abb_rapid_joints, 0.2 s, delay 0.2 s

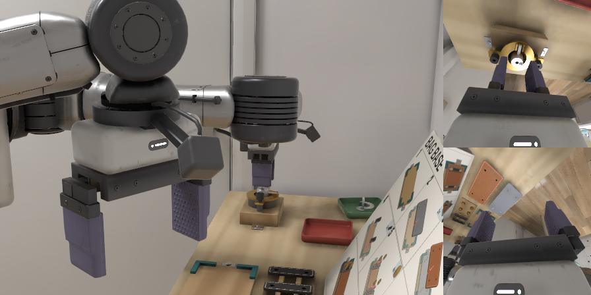R joints 101 4 -82 65 -84 102 -117, 582 39 268, 0 0 -100, 0 -100 0, 94. L joints 91 25 96 113 91 83 77, 145 661 88, 0 0 -100, 58 -82 0, 36. Torso joints 365. Base. Camera 979 -241 473, -71 66 -25, 68 73 0
T_ROB_R: MoveAbsJ [100.9,3.9,-82.1,65.1,-83.6,102.3,-117.4], vmax, fine, tool0;
T_ROB_R: g_MoveTo 94.0;
T_ROB_L: MoveAbsJ [91.4,25.1,95.8,113.2,91.4,83.4,76.8], vmax, fine, tool0;
T_ROB_L: g_MoveTo 36.0;
Set_torso [365.0];
Set_base [0.0,0.0,0.0];

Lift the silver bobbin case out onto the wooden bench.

T_ROB_L: MoveAbsJ [89.8,25.4,99.2,112.7,93.8,81.4,76.8], vmax, fine, tool0;
Set_base [0.0,-0.1,0.0];
